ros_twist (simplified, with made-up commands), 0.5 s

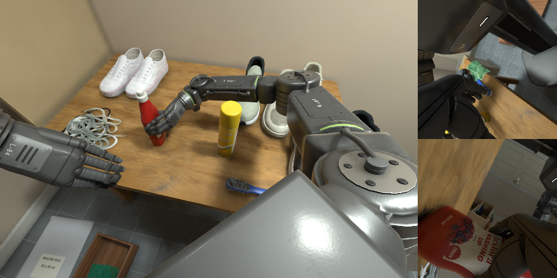R 539 -91 91, 49 83 -26, -86 51 -1, 68, tips 12 -2 105, 18 78 107, 4 79 106, -10 80 102, -23 82 89. L 339 61 267, 37 -21 -90, 81 56 20, 81, tips 12 11 103, 18 -89 104, 3 -89 105, -10 -90 102, -23 -87 86. Camera 115 -40 543, 49 -31 -82, -54 -84 0

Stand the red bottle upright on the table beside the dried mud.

right_twist: {linear: {x: -0.001, y: 0.001, z: 0.000}, angular: {x: -0.01, y: -0.01, z: 0.00}}
right_gripper: {position: 0.076}
right_thumb: {thumb_x: 0.010, thumb_y: -0.074, thumb_z: 0.003}
right_index: {index_x: 0.003, index_y: 0.022, index_z: -0.002}
right_middle: {middle_x: 0.000, middle_y: 0.032, middle_z: 0.001}
right_ring: {ring_x: -0.001, ring_y: 0.025, ring_z: -0.001}
right_little: {little_x: -0.002, little_y: 0.022, little_z: -0.009}
left_twist: {linear: {x: 0.000, y: 0.000, z: 0.000}, angular: {x: 0.00, y: 0.00, z: 0.00}}
left_gripper: {position: 0.081}
left_thumb: {thumb_x: 0.000, thumb_y: 0.000, thumb_z: 0.000}
left_index: {index_x: 0.000, index_y: 0.000, index_z: 0.000}
left_middle: {middle_x: 0.000, middle_y: 0.000, middle_z: 0.000}
left_ring: {ring_x: 0.000, ring_y: 0.000, ring_z: 0.000}
left_little: {little_x: 0.000, little_y: 0.000, little_z: 0.000}
